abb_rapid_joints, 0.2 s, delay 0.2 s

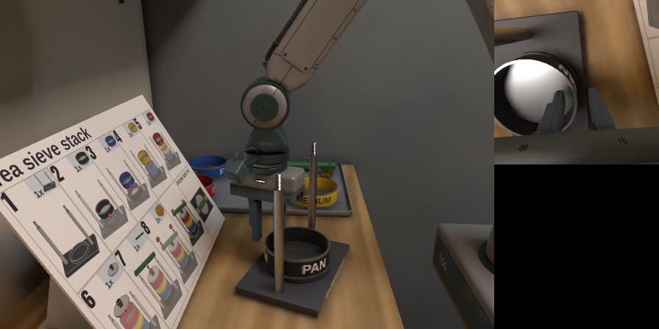R joints 15 22 12 124 -7 35 -69, 464 -37 56, 0 0 -100, 94 -34 0, 28. Torso joints 477. Base. Camera 406 553 397, 14 -93 -34, -99 -14 -3
MoveAbsJ [15.3,21.9,11.5,123.9,-7.1,34.6,-69.0], vmax, fine, tool0;
g_MoveTo 28.1;
Set_torso [476.7];
Set_base [0.0,0.0,0.0];

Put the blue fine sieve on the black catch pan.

MoveAbsJ [16.3,18.8,8.5,120.8,-3.9,40.5,-61.0], vmax, fine, tool0;
Set_base [-0.1,0.0,0.0];
